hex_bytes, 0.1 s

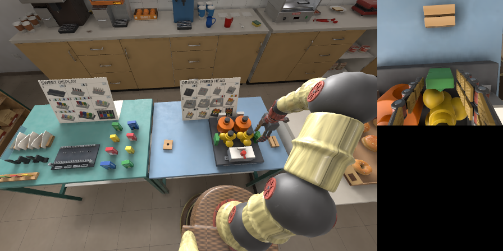R 447 808 442, 0 100 0, 5 0 -100, 66. Base. Camera 926, 0 84 54, 100 0 0

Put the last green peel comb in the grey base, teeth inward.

802800772800800800801800800800
